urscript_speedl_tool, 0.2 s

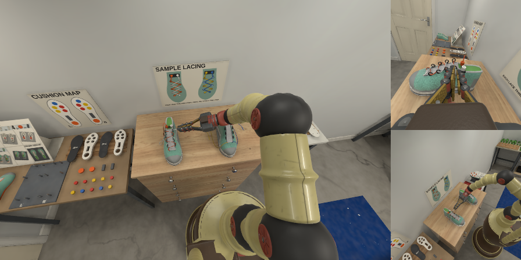R -75 649 472, -93 36 0, -9 -23 97, 3. Camera 1731, 0 82 58, 100 -1 0

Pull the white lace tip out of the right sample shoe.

speedl(in_tool([0.038, 0.039, -0.085, 0.13, -0.59, 0.02]), a=5)
rq_move(254)
